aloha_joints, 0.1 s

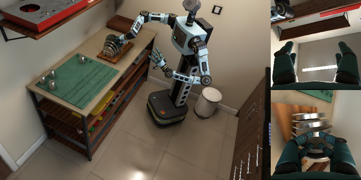R joints 84 39 -92 91 -139 93 -80, 615 -273 1022, 49 -51 -71, 49 -51 71, 13, tips 19 -14 131, 19 15 131, -19 14 131, -19 -15 131. L joints -11 46 -19 124 22 39 -84, 429 133 1167, 51 -58 64, 63 76 18, 112, tips 19 66 131, 19 -66 131, -19 -66 131, -19 66 131. Torso joints 747. Base. Camera 1136 1332 2128, -31 -63 -72, -93 35 10
[-0.192, 0.804, -0.332, 2.169, 0.385, 0.675, -1.464, 1.00, 0.019, 0.066, 0.131, 0.019, -0.066, 0.131, -0.019, -0.066, 0.131, -0.019, 0.066, 0.131, 1.474, 0.673, -1.612, 1.592, -2.422, 1.615, -1.391, 0.11, 0.019, -0.014, 0.131, 0.019, 0.015, 0.131, -0.019, 0.014, 0.131, -0.019, -0.015, 0.131, 0.747, 0.000, 0.000, 0.000]

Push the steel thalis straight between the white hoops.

[-0.192, 0.804, -0.332, 2.169, 0.385, 0.675, -1.464, 1.00, 0.019, 0.066, 0.131, 0.019, -0.066, 0.131, -0.019, -0.066, 0.131, -0.019, 0.066, 0.131, 1.475, 0.667, -1.612, 1.584, -2.422, 1.615, -1.392, 0.12, 0.019, -0.014, 0.131, 0.019, 0.015, 0.131, -0.019, 0.014, 0.131, -0.019, -0.015, 0.131, 0.747, 0.000, 0.000, 0.000]
